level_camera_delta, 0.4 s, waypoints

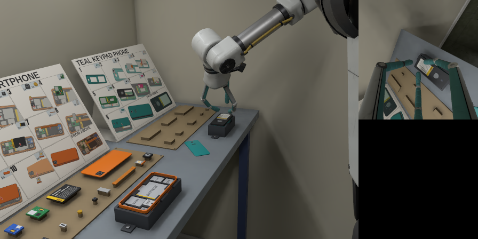R 144 353 1108, 23 80 56, -39 60 -70, 36, tips 0 -24 200, 21 12 199, -21 13 200. Base. Camera 431, -1 33 94, 100 4 0

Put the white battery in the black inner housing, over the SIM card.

R502501500500500500501t500500500i500500500m500500500 B500500500
